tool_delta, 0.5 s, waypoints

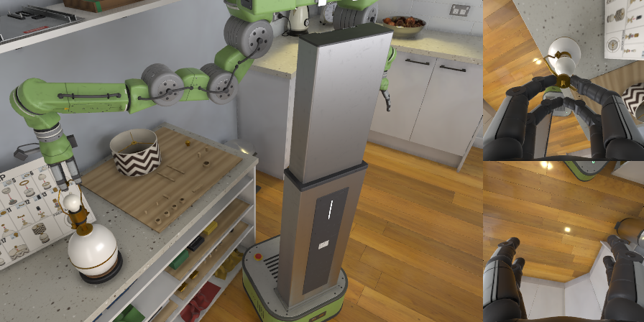R 619 790 1453, 0 100 0, -94 0 34, 126, tips 18 -74 147, 18 74 147, -18 74 147, -18 -74 147. L -487 593 695, 0 100 0, -49 0 87, 16, tips 18 16 147, 18 -17 146, -18 -6 143, -18 6 142. Base. Camera 1734, -2 61 79, 100 3 0

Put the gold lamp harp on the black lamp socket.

R500500500i500500500m500500500r500500500 L504504500500501500485t500488496i500517494m500505497r500495497 B500500500
